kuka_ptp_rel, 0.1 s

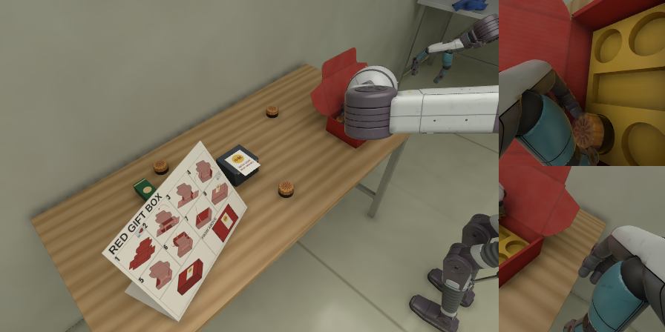R joints 118 79 -120 133 37 -42 74, 564 -273 953, 6 19 -98, 99 12 8, 70, tips 21 13 153, 30 103 155, 6 104 155. L joints 101 37 -107 106 39 -57 30, 712 79 844, 22 39 -89, -65 74 17, 33, tips 22 -22 153, 21 -95 154, 9 -56 79. Torso joints 497. Base. Camera 188 1099 1697, 52 -46 -72, -69 -72 -4

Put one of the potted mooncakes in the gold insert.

R: GRIP(70.7)
L: PTP_REL {A1 -0.53, A2 0.57, A3 0.28, A4 0.41, A5 -1.47, A6 0.72, A7 0.80}
L: GRIP(17.2)
